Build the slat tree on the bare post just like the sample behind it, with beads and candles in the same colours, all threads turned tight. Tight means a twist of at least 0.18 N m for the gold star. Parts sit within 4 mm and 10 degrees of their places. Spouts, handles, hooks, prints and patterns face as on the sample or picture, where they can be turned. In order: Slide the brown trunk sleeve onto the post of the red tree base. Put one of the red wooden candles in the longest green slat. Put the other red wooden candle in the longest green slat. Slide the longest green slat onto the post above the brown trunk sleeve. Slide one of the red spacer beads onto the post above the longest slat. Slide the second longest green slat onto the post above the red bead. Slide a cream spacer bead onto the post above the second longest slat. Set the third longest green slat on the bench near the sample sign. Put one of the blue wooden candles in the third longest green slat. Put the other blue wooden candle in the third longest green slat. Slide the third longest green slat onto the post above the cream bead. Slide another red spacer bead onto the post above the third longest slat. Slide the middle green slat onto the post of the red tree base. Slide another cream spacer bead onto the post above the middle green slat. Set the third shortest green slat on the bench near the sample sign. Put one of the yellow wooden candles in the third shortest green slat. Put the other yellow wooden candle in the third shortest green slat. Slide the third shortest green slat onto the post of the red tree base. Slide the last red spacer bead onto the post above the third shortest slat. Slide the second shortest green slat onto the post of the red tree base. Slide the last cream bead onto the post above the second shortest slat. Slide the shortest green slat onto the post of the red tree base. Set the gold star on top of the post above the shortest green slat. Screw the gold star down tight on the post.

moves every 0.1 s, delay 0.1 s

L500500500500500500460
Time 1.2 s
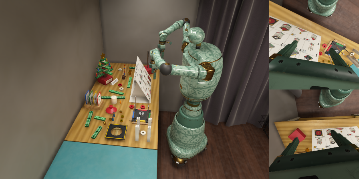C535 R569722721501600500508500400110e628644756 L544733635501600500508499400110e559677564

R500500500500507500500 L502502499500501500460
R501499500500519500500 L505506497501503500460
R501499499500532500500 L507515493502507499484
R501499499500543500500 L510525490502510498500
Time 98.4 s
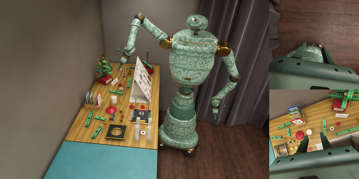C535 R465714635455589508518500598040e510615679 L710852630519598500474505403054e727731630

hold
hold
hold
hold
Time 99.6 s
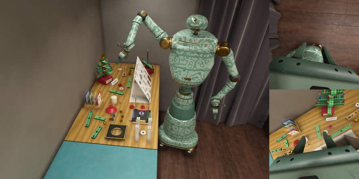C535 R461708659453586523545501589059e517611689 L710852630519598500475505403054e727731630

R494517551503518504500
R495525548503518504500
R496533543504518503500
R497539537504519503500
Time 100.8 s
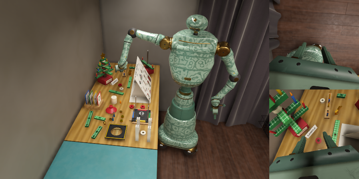C535 R458760696479573565595500531059e494656686 L710852630519598500475505403054e727731630

R502552505503512501500
R502550503502509501500
R501544502501505500500
R501536501500503500500
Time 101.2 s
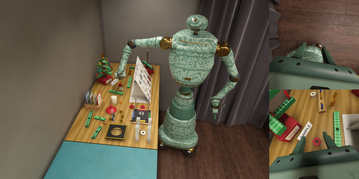C535 R459780698489571570599499517059e494680684 L710852630519598500475505403054e727731630

R501526500
R500518500500500501500
R500509500
hold
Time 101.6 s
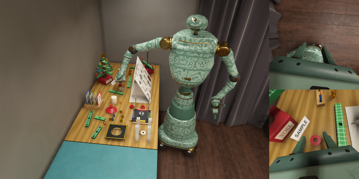C535 R459789698489571570599500516059e496689682 L710852630519598500475505403054e727731630

hold
hold
hold
R500504499
R500509498
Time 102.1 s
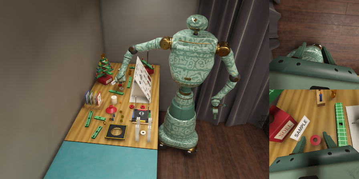C535 R459789698489571570599500516059e496689682 L710852630519598500475505403054e727731630

R501514498
R501516499
R500513500
R500509500
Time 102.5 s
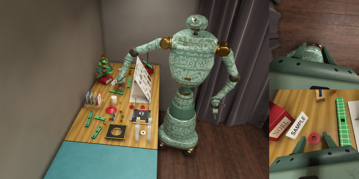C535 R459795697489571570599500516059e498696680 L710852630519598500475505403054e727731630

R500505500
hold
hold
R500500500500500500460
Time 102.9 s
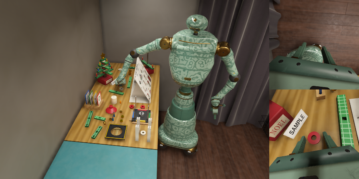C535 R459797697489571570599500516059e499697680 L710852630519598500475505403054e727731630

R500500500500500500460
R500500500500500500460
R500500500500500500490
R500500500500500500490
R500500500500500500490
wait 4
R500492500
R500482500
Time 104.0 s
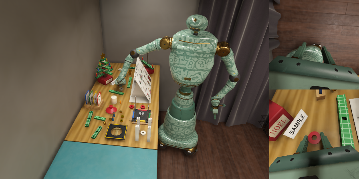C535 R459797697489571570599500516041e499696680 L710852630519598500475505403054e727731630

R500468500
R500457500
R500449500
R501446499500501499500
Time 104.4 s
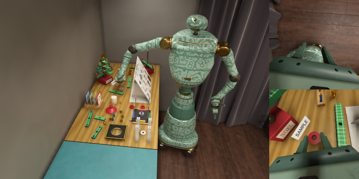C535 R459782697488571570599501516041e494679684 L710852630519598500475505403054e727731630

R502445499500503499500
R502445498500505499500
R503445496500509500500
R505445495500514500500
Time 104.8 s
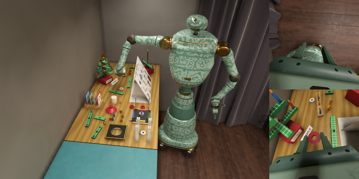C535 R460759696492571570599500512041e494657686 L710852630519598500475505403054e727731630

R507446494500516499500
R507446492500517499500
R508446490500517499500
R510446488500517499500e509473502
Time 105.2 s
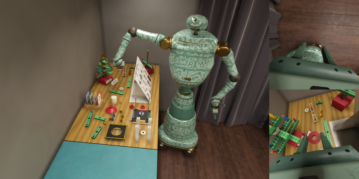C535 R463736693508571570599500489041e497642686 L710852630519598500475505403054e727731630

R512447484500517499500
R514450480500517499500
R516454475501517499500
R519459469500516499500
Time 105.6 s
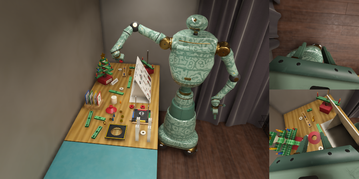C535 R468715686524571566594500466041e501632685 L710852630519598500475505403054e727731630

R522469463500513499500
R524481459500510499500
R525497457500506499500
R524511458
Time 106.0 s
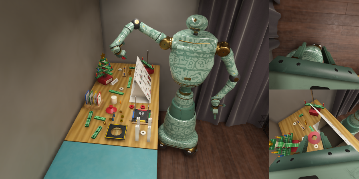C535 R477704671535571562587500451041e501628680 L710852630519598500475505403054e727731630

R520526464
R515537472e483537495
R510540481499502500500
R507536488
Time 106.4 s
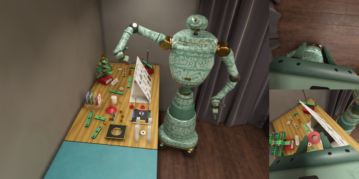C535 R484713658535570562587500450041e497637677 L710852630519598500475505403054e727731630

R504527493
R502518496
R501509498
R500503500500500500500
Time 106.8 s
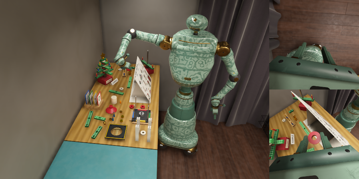C535 R486726654536571561586500449041e493649677 L710852630519598500475505403054e727731630

R500500500
hold
L500499500
R500495500e501492498 L500495500e501496505
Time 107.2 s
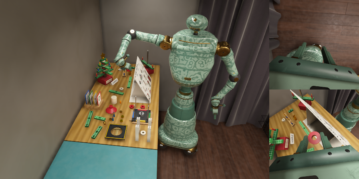C535 R486726654536571561586500449041e493649677 L710852630519598500475505403054e727731630

R500487500e501481496 L500488500e500488509
R500478500e502472495 L500480500e501481511
R501474501e503468495 L500474500e504477511
R500474501e503468495 L501474501e505476510
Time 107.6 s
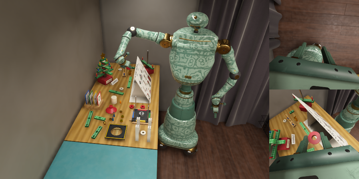C535 R486718654536571561586500449041e494639675 L709844630519598500475505403054e728724634

R500477500e502472495 L501477500e501478508
R500479499e502473495 L500479500e499479507
R500480500e502472493 L500480501e498480508
R500484500e501475492 L501484501e494483508
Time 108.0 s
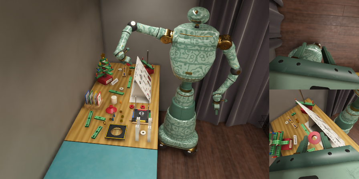C535 R486709654536571561586500449041e495627672 L709834630519598500475505403054e728715637

Re501483492 L501492501e493490506
Le496497503
R500500500
hold
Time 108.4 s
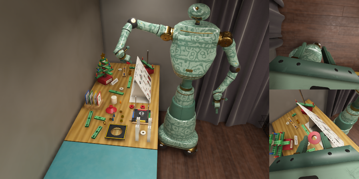C535 R486707654536571561586500449041e495623670 L709833630519598500474505403054e726712639

hold
hold
B499499495
B498498485
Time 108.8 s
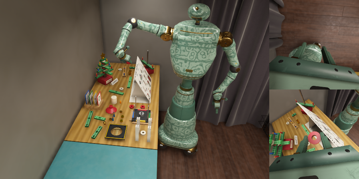C535 R486707655536571561586500449041e495622670 L709833630519598500474505404054e726712639

B496498473
B494497462
B493495451
B492494442
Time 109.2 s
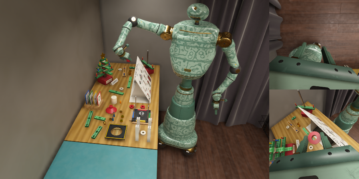C535 R486707673543571556580500440041e496622687 L705833625519598498464505407054e723712631

B490494434
B489493428
B488493423
B488493421
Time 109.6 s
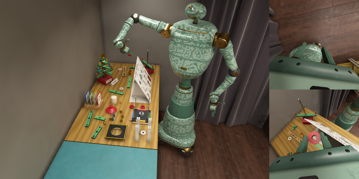C535 R491707708553571546565500424041e504623720 L695833615518598494445505416054e714712617

B488493420
B488492421
B489493424
B489493428
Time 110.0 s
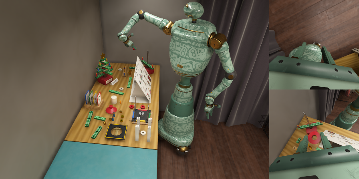C535 R504707744563571532546500411041e520623753 L682833607516598490428505431054e700712605

B490494435
B491495443
B493496451
B495496462
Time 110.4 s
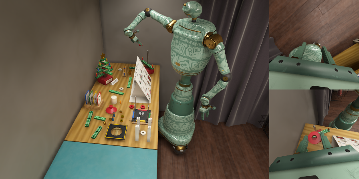C535 R520707769567571521530500405041e537623775 L671833603514598487417505445054e689712598

B496497473
B498498485
hold
hold
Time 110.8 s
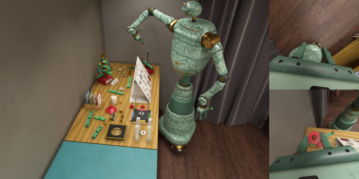C535 R526707776568571517525500403041e543623781 L667833602513598486414505449054e685712596

hold
hold
hold
R501507499
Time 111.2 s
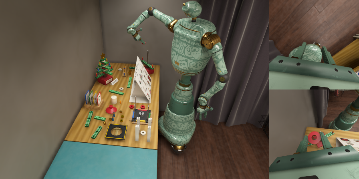C535 R525707776568571518525500403041e542622781 L667833602513598486414505449054e685712596

R502516496
R502525495
R501529496500499500500
R501525498
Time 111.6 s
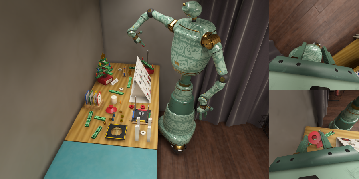C535 R526716774569570518526500403041e540629781 L667833602513598486414505449054e685712596

R501517499
R500509499
hold
hold
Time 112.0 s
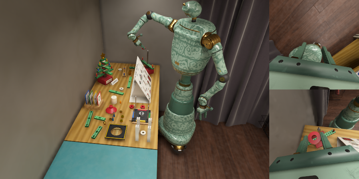C535 R526721774568571518526500403041e538632780 L667833602513598486414505449054e685712596

hold
hold
Re504505505
Re507510509
Re509513511
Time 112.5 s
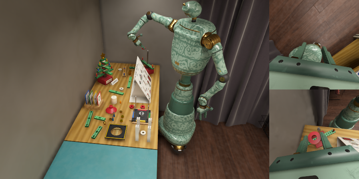C535 R526721774568571518526500403041e540634782 L667833602513598486414505449054e685712596

Re509515511
R506500500
R514500498
R521500496
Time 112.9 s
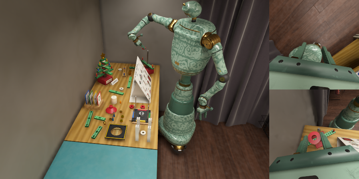C535 R529721774568571518526500404041e545639787 L667833602513598486414505449054e685712596

R526500494e517502513 Le500499500
R523503494e511496507
R514507496e504501503
R506511498e503511503
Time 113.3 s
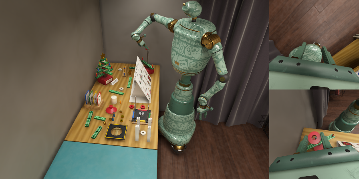C535 R537723772568571519526500404041e549640791 L667833602513598486414505449054e685712596

R502512500e505517504
R500511501e507521504
R500511501e508525505
R500515501e511533504
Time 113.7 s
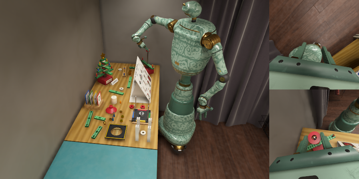C535 R538728772568571518526500403041e552649793 L667833602513598486414505449054e685712596

R501523501e512539502
R500530500e508540497
R500535500e505538493
R500538500
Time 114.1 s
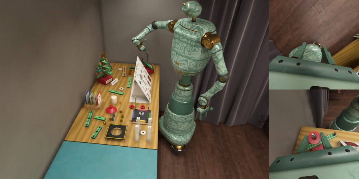C535 R538740772569570518526500403041e556666792 L667833602513598486414505449054e685712596

R500539499
R500540500
R500540500
R500536500
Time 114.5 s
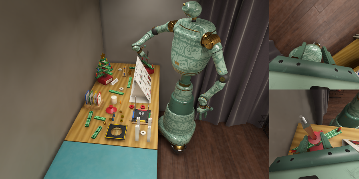C535 R538757772569570518526500403041e556679786 L667833602513598486414505449054e685712596

R500531499
R500524500e498513489
R500517500
R500509500
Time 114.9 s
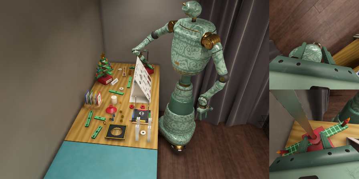C535 R538767772568571519526500404041e555686781 L667833602513598486414505449054e685712596

R500504500
hold
hold
R500501500
R501500500499500501513
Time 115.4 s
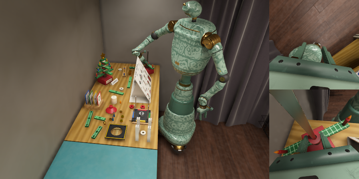C535 R538768772569570519527501404041e555686781 L667833602513598486414505449054e685712596

hold
hold
hold
R499498500
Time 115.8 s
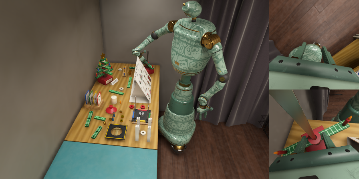C535 R538768772568571519526500404054e556686781 L667833602513598486414505449054e685712596

R494494499
R489488497
R486481496
R485474496e488483503
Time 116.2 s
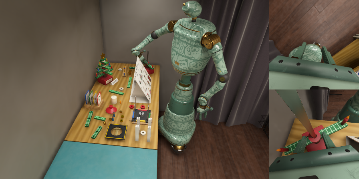C535 R535765771568571519526500404054e553684781 L667833602513598486414505449054e685712596

R487465500500500501500e491473510
R490457504499499502500
R488453509499497503500
R482454514499496504500
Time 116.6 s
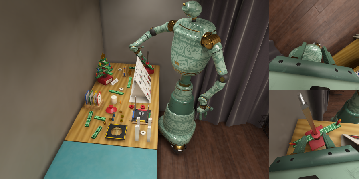C535 R530749771566573519528500404054e551671787 L667833602513598486414505449054e685712596

R474459518498495505500
R468465522497495506487
R464472526497494507500
R462477528498493507500
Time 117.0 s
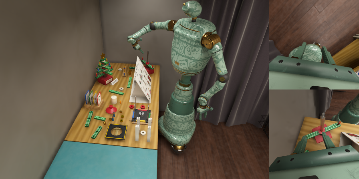C535 R518732779558579521535499406041e549661789 L667833602513598486414505449054e685712596

R462483529498494507500
R464488529498494507500e489497492
R472493527498494506500
R481497525498495505500
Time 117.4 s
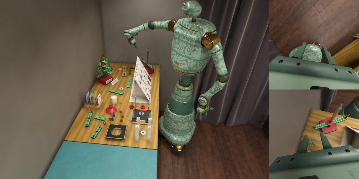C535 R502726791548585523543499410041e544659786 L667833602513598486414505449054e685712596

R492501519499497503500
R500503512500498503500
R502502506
hold
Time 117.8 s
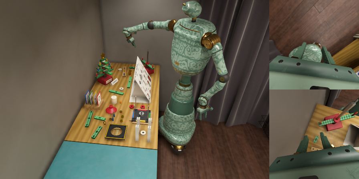C535 R499726798544587523547500412041e545659786 L667833602513598486414505449054e685712596

hold
hold
B500500503
B500500510
